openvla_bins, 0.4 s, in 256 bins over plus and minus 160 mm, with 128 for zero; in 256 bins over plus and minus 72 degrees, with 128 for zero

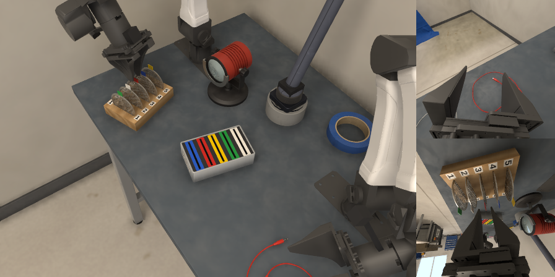R -181 -155 916, 40 75 53, 57 -66 50, 22. L 150 209 620, -90 39 21, -3 -53 85, 75. Camera 1563, 1 -60 -80

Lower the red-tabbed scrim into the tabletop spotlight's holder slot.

129 130 132 128 128 128 74 128 128 128 128 128 128 255
